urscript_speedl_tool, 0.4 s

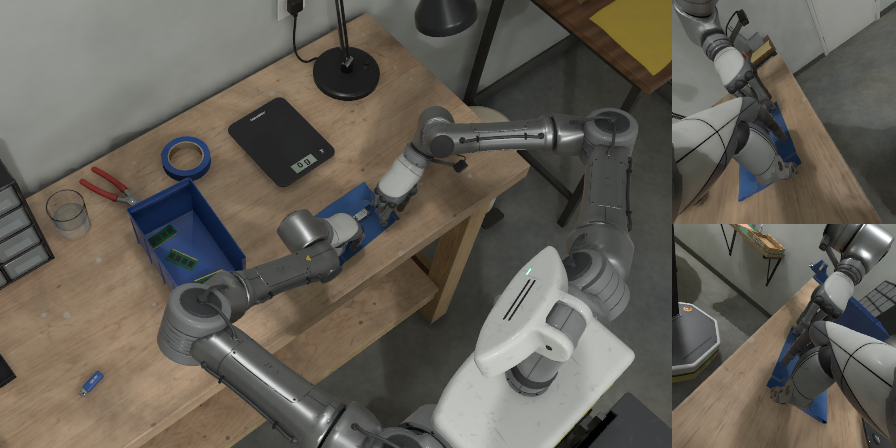R 212 1559 961, -3 100 -3, -72 -4 -69, 23, tips 14 23 134, 16 78 135, 7 47 80, -11 43 71. L 102 1559 856, 3 100 2, -72 4 -69, 23, tips 14 -24 134, 16 -78 135, 7 -47 80, -11 -43 71. Base. Camera 1586, 5 86 51, 100 -5 0

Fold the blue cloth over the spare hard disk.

speedl(in_tool([0.001, 0.003, 0.024, 0.00, 0.00, 0.00]), a=5) # right
rq_move(199) # right
set_thumb([0.000, 0.000, 0.000]) # right
set_index([0.000, 0.000, 0.000]) # right
set_middle([0.000, 0.000, 0.000]) # right
set_ring([0.000, 0.000, 0.000]) # right
speedl(in_tool([0.000, 0.001, 0.023, 0.00, 0.00, 0.00]), a=5) # left
rq_move(199) # left
set_thumb([0.000, 0.000, 0.000]) # left
set_index([0.000, 0.000, 0.000]) # left
set_middle([0.000, 0.000, 0.000]) # left
set_ring([0.000, 0.000, 0.000]) # left
set_base([0.000, 0.000, 0.000])
